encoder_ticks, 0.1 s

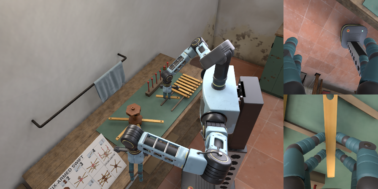R joints 55 79 -91 112 68 -60 -48, 355 -356 66, 0 0 -100, 5 100 0, 11, tips 19 -14 129, 19 14 130, -19 14 130, -19 -14 130. L joints 2 121 14 98 -57 99 -76, 390 418 483, 0 0 -100, 0 -100 0, 112, tips 19 66 131, 19 -66 131, -19 -66 131, -19 66 131. Torso joints 787. Base. Camera 199 839 1404, 20 -65 -73, -98 -17 -11
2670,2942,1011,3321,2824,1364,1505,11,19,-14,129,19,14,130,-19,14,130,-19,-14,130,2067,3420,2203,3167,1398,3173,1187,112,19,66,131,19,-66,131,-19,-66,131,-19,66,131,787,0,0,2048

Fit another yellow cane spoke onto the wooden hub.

2699,2877,1010,3280,2827,1335,1382,0,19,6,119,19,-19,109,-19,-19,109,-19,19,109,2067,3420,2202,3167,1398,3172,1187,112,19,66,131,19,-66,131,-19,-66,131,-19,66,131,787,0,0,2048
